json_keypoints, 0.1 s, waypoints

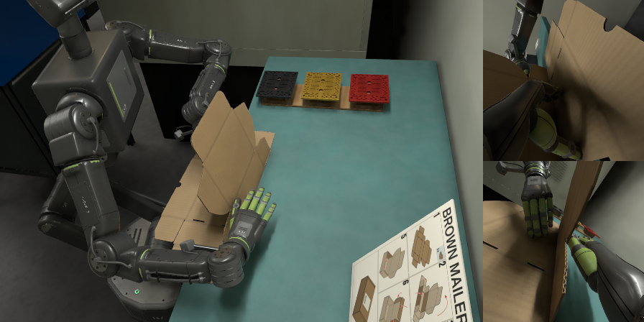R 437 -337 856, 4 46 -89, 31 84 45, 27, tips 49 105 75, 26 141 100, 4 154 102, -18 145 97, -39 121 88. L 387 -166 864, 59 -13 -80, 17 98 -4, 96, tips 14 9 123, 22 -108 123, 4 -106 126, -13 -107 122, -28 -103 103. Base. Camera 539 -938 1690, -10 71 -69, 99 4 -11
{"right": {"points": [432.4, -392.2, 961.8, 429.7, -356.2, 845.0, 444.4, -317.1, 866.1], "thumb": [49.4, 105.5, 74.8], "index": [26.2, 140.8, 100.4], "middle": [3.9, 153.7, 101.5], "ring": [-17.6, 144.5, 97.2], "little": [-39.4, 120.8, 88.0]}, "left": {"points": [315.7, -150.2, 959.4, 396.4, -108.8, 861.8, 376.7, -223.0, 865.8], "thumb": [13.7, 9.4, 122.5], "index": [21.9, -107.6, 123.5], "middle": [3.7, -105.9, 125.6], "ring": [-12.5, -106.9, 121.6], "little": [-27.9, -103.4, 102.8]}, "base": [0.0, 0.0, 0.000]}

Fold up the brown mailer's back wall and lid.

{"right": {"points": [452.1, -420.8, 972.1, 450.8, -385.7, 854.9, 465.5, -346.1, 876.2], "thumb": [51.0, 104.4, 74.9], "index": [26.9, 142.9, 97.4], "middle": [3.9, 153.2, 102.0], "ring": [-17.5, 144.6, 97.0], "little": [-40.0, 122.9, 85.1]}, "left": {"points": [343.0, -155.0, 969.5, 399.6, -108.7, 858.1, 381.4, -222.8, 861.4], "thumb": [13.7, 8.4, 122.5], "index": [24.9, -109.8, 123.4], "middle": [3.7, -105.8, 125.6], "little": [-28.2, -104.4, 102.2]}, "base": [-0.5, 0.1, 0.000]}
